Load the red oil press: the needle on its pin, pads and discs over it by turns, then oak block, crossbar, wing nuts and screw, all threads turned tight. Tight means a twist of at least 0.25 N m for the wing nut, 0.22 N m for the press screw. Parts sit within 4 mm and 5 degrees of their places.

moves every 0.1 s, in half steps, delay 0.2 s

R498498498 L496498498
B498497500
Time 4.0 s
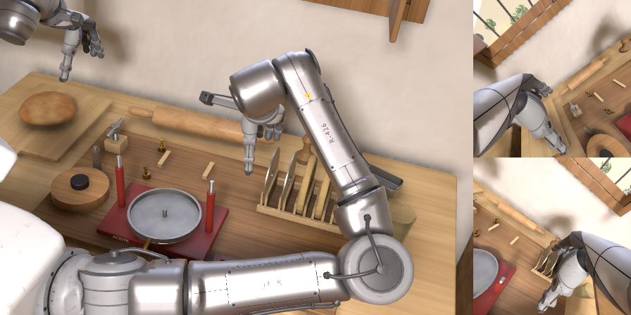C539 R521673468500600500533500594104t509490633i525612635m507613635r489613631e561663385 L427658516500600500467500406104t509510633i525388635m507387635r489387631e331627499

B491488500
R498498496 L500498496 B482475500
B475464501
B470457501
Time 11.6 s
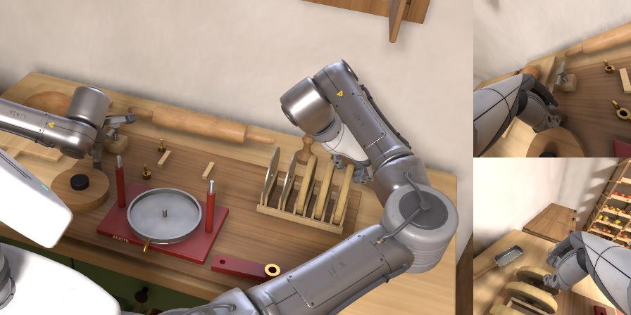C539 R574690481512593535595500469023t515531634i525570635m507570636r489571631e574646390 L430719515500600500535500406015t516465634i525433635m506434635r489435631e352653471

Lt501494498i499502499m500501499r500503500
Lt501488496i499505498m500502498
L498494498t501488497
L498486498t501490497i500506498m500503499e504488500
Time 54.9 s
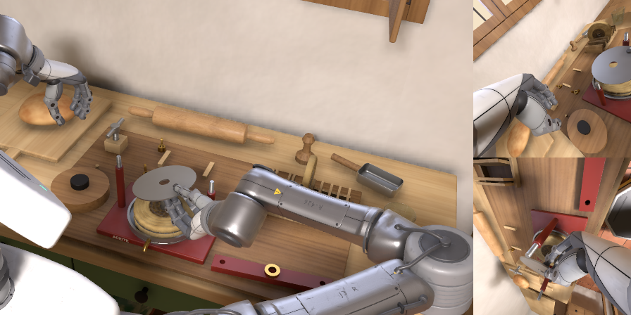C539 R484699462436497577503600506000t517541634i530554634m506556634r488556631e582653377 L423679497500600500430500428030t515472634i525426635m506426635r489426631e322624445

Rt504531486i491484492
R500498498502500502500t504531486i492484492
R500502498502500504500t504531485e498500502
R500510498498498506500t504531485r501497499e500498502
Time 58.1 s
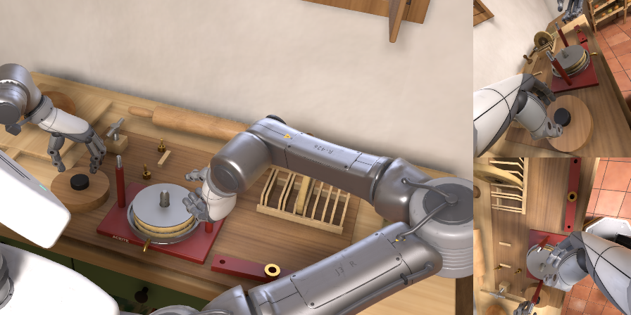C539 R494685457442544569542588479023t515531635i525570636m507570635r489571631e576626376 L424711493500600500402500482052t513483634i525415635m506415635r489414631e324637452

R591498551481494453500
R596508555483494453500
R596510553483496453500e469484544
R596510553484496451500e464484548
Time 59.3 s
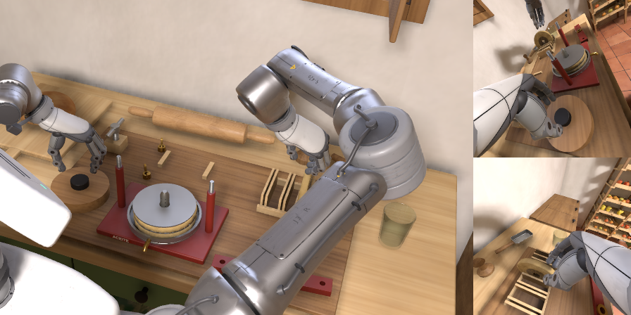C539 R551690487507593536595505470023t515531635i525570636m507570635r489571631e557619401 L424711494500600500402500482052t513483634i525415635m506415635r489414631e324637452

R506500500
hold
hold
hold
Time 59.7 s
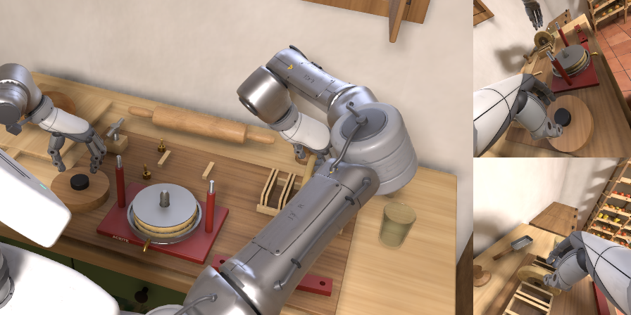C539 R554690488511593535595500470023t515531635i525570636m507570635r489571631e556619402 L424711493500600500402500482052t513483634i525415635m506415635r489414631e324637452

hold
R500504496
R500512496
R502524496
R502534496
R502538496502500498500
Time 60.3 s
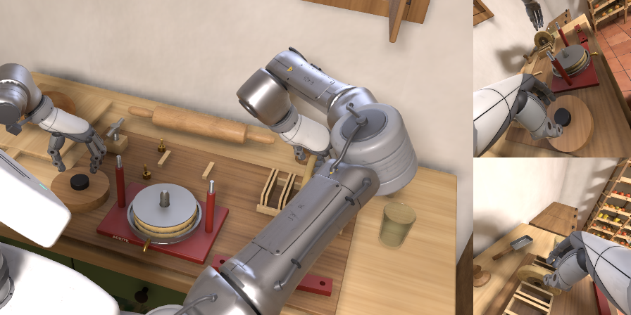C539 R554692488511593536595500470023t515531635i525570636m507570635r489571631e556621403 L424711493500600500402500482052t513483634i525415635m506415635r489414631e324637452

R502536496t501503499i500497499m500499500r500498500
R500528496t501506500i500494500m500495500r500495500
R498516496r500495500
R500506498t501504500i500495500m500495500r500495500
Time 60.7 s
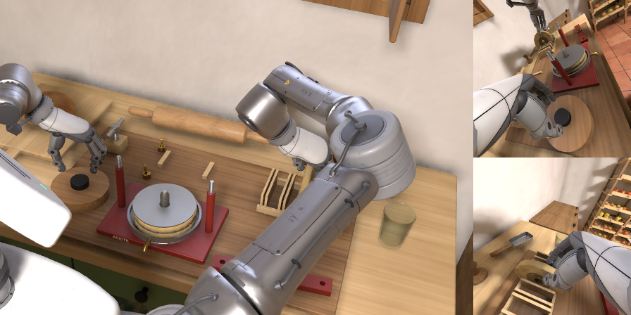C539 R554701488512592536595500470018t516534634i525567635m507568635r489568631e557624404 L424711493500600500402500482052t513483634i525415635m506415635r489414631e324637452

R500500498t500500499i500499500m500495500r500495500
Rt501506499i499496499m500499500r500494500
Rt502519494i498490496m499497498r500497499
R500498498t503530489i498485494m499494497r500495498
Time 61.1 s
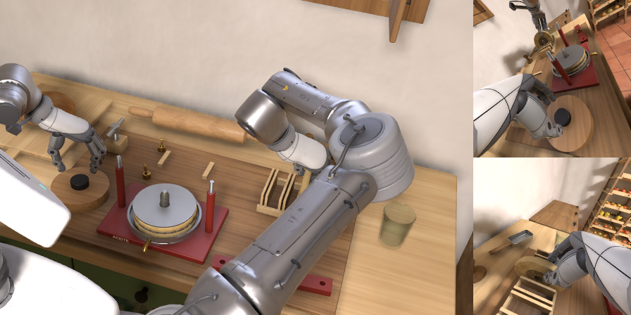C539 R554702488512592536595500470014t516534634i525565636m507564636r489564632e557625404 L424711493500600500402500482052t513483634i525415635m506415635r489414631e324637452

R500492498t504532486i498483493m499492496r500494498
R500480498t503531486
R500462498t503531486i497483493r500494498
R500446496t503531487
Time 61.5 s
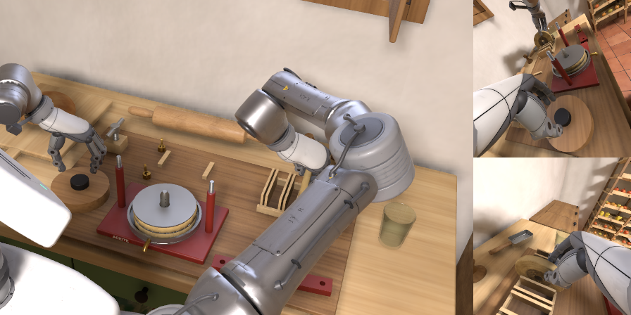C539 R554701488512593536595500470010t516538634i525563635m506564635r488563632e556624404 L424711494500600500402500482052t513483634i525415635m506415635r489414631e324637452

R499436492t503530487
R495430488t503530487
R484432479504502506500t503531487
R468440470507502515500t503531487i498482493e506470472
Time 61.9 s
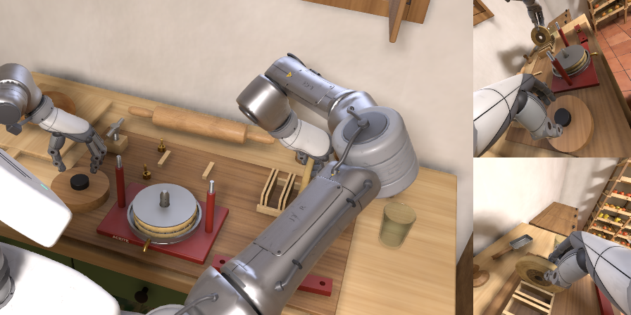C539 R554690488512592536595500470010t516538634i524564635m506564635r488563632e556618401 L424711493500600500402500482052t513483634i525415635m506415635r489414631e324637452

R451452462510502525500t503530487
R433460459513504535500t502530487
R421468460517504543500t502530487
R412474463519504547500t502530487
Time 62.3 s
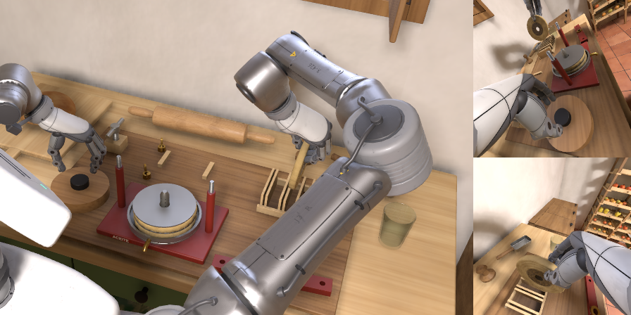C539 R545678481500591542594514469010t516538634i524564636m506564635r488562632e560613392 L424711493500600500402500482052t513483634i525415635m506415635r489414631e324637452

R408478465520506550500t502530487
R406480463520506552500t502530487
R406482463518504551500t502530487
R406480463518504549500t502530487e524514472
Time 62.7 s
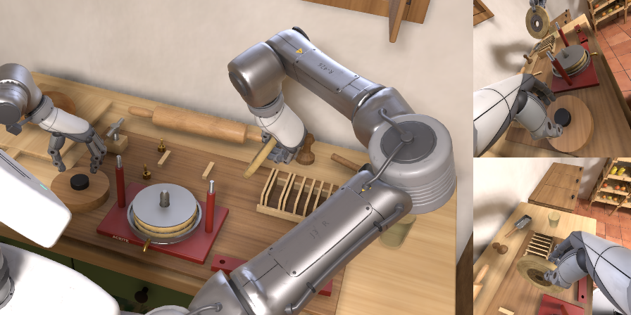C539 R525673475473579555582549470010t516538634i524564636m506564635r488562632e566615384 L424711493500600500402500482052t513483634i525415635m506415635r489414631e324637452

R406482465520504550500t502530487e522514474
R408488465520504550500t502530487e522522478
R418504468519502545500t501530487e521528484
R434524475515502541500t501530487
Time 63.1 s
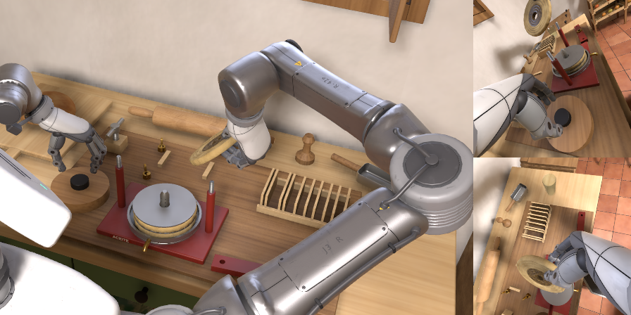C539 R501668467449552568554581478010t516538634i524564636m506564635r488562632e571617378 L424711493500600500402500482052t513483634i525415635m506415635r489414631e324637452

R451550480513502535500t501530487
R467570486512502529500t501530487
R477584488510500525500t501530487
R481590489508500523500t501530487
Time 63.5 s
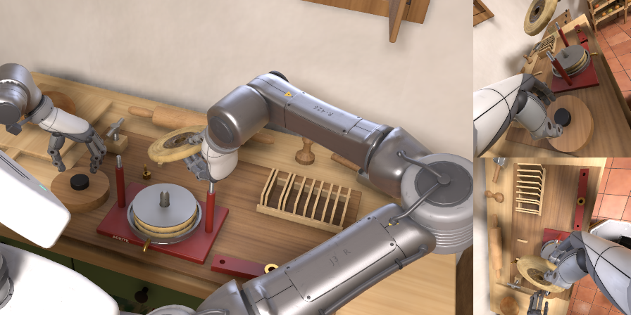C539 R490675464440533573533593486010t516538634i524564636m506563635r488562632e575625378 L424711493500600500402500482052t513483634i525415635m506415635r489414631e324637452

R483584489507502521500t501530487r501494498e509550515
R485572489507502517500t501530487
R489552491505500510500t500530487
R492532493501500508500t500530487m501494498
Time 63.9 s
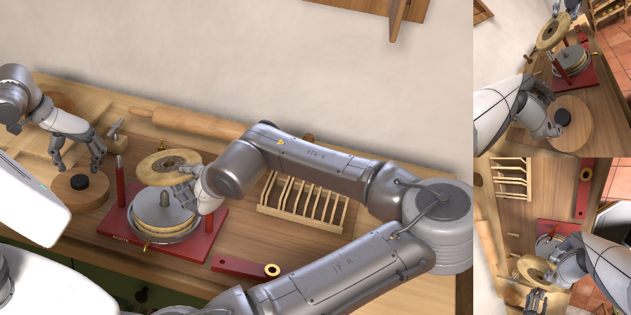C539 R486692463437518576518598491010t516538634i524564636m506563634r489562632e577635380 L424711493500600500402500482052t513483634i525415635m506415635r489414631e324637452

R496514496t500530487
Rt500530487
Rt500530487
R500498498502500500500t500530487
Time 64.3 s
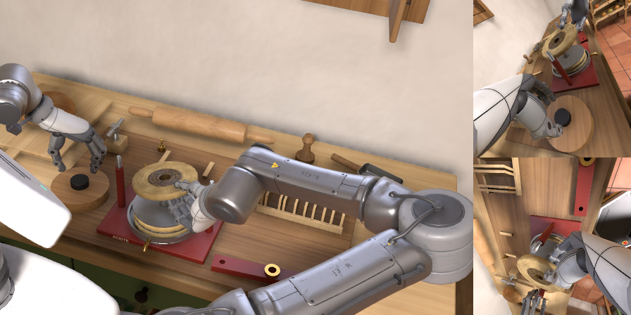C539 R485698462437514576514599493010t516538634i524564636m507564635r489562632e578639381 L424711493500600500402500482052t513483634i525415635m506415635r489414631e324637452

R500498498t500530487r500494497
Rt500530487
Rt500530487
R500500496t500530487r500495498 L500502498
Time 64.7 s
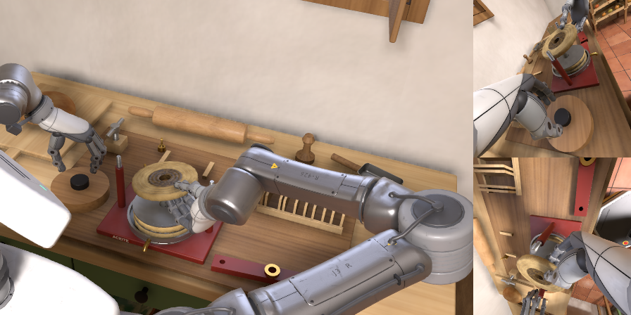C539 R485698462437514576514599493010t516538634i524564636m507564635r489562631e578639381 L424711493500600500402500482052t513483634i525415635m506415635r489414631e324637452

R500506496t500530487 L500510498
R498512498500500498500t500530487 L500520496
R498516498t500530487 L500528498e511508511
R498516498498498498500t500530487 L500532498
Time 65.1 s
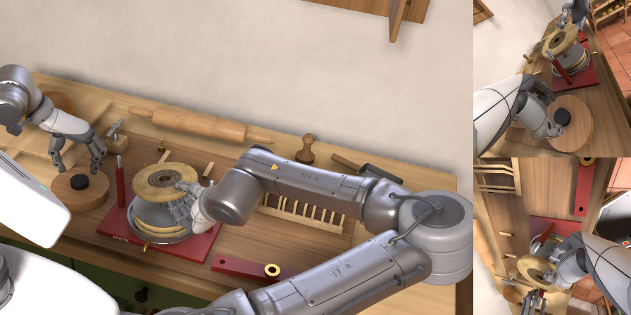C539 R485699462437514576514599493010t516538634i524564636m507564635r489562631e578640381 L424713493500600500402500482052t513483634i525415635m506415635r489414631e324638453

R498514496496498498500t500530487 L500530498t501497500i500502500m500502500r500502500
R498512498494500496500t500530487 L500522496t501493500i500505500m500505500r500505500
R498510498493500491500t499523491i499487495m499495498r500496498 L500512498t501494500i500505500r500505500
R498508498492500493500t500508498i500495499m500498500r500499499 L500504498t501496500i500505500m500505500r500505500
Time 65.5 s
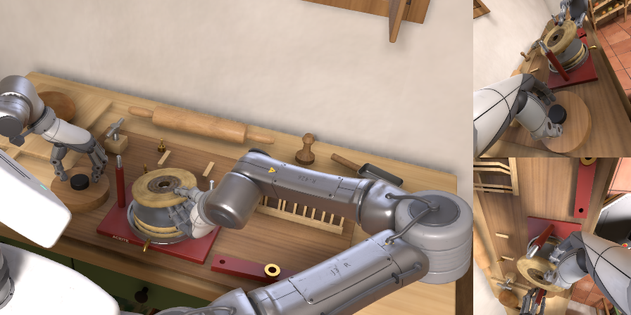C539 R484703462436517575516598491010t516538634i524564636m507564635r489562631e577641383 L424720493500600499402500482049t513481634i525416635m506416635r489415631e325640454

R498504500494500496500t500499500i499500500m501500500r500501500 Lt501497500i500505500m500505500r500505500
Ri499501500m500501500 Lt501497500i500505500m500505500r500505500
R500498498i500501500m500501500r500501500 Lt500501500i500505500m500505500r500505500
Rt500500499i500501500m500501500r500501500 Lt500496499i500503499m500501499r500505500
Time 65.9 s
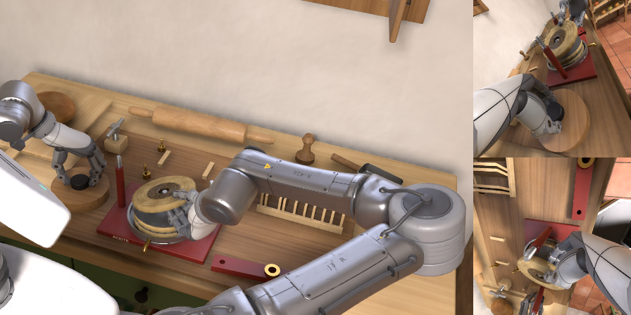C539 R484705462437524574521597486013t516535635i524565636m507564635r489564631e576640386 L424721494500600500402500482037t514476634i525422636m506423635r489422631e325640454

Rt500498500i500503500m500503500r500503500 Lt501483496i499508498m500503499
Rt499496499i500504499m500505499r500504500 Lt503471492i498513496m500506498
R500500496i500504499m500505499 L500494498t503469490i498516495m500508497
R505500492t500499500m500502500 L500486498t503470490i498518495m500509497r500501500
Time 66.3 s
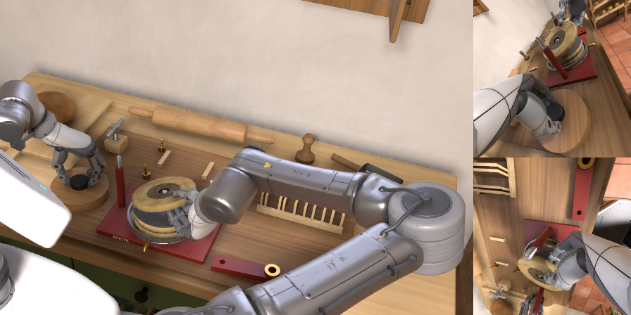C539 R484705462437524574521597486018t516534634i525568636m507568635r489566631e576640386 L424721493500600500402500482034t514475634i525424635m506424635r489428631e325640454

R511502485m500499500 L502468498t503471491m500510497r500502500
R516504475i499499500e512496479 L502444496t502471491i498519495
R520506469 L500420496t502471491
R522508472i500498500m500499500 L500396496t502471491
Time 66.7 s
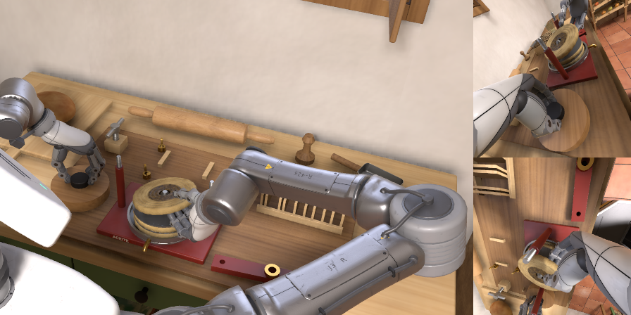C539 R486706461437524574521597486023t516532634i525572635m507570635r489569631e577640383 L424717494500600500402500482033t515473634i525424635m507424635r489430631e324638453

R520508475498502500500t499495500i501503500m500505500r500506500 L502382496t502471491
R520506479494504500500t499491500i501507500m499510500r500510500 L502376498t502471491e503456484
R523504482484510497500t498489500i500510500m499511500r500511500 L513386493t502471491e513460493
R529502484474516494500i500507500m500506500r500508500 L533400486t502471491e524464504
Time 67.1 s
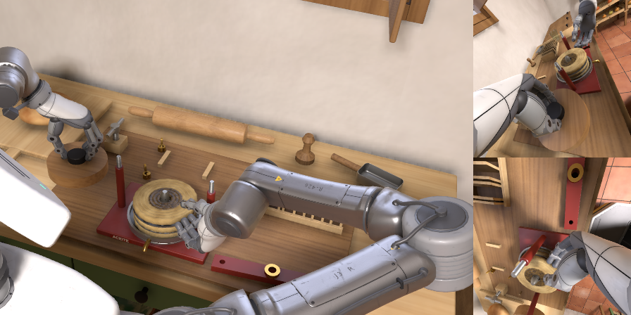C539 R490708455438525575521597485027t515529634i525573635m507573635r489572631e580640377 L425696493500600500402500482033t515473634i525423635m507424635r489430631e323629449

R535502485467520492500m500502500r500504500 L558426476t502471491e539470519
R542502481461524491500 L583452466t502471491e556474530
R546502479457526491500 L601472459t502471491e569476537
R546502479455528491500 L612480454t502471491e581476540
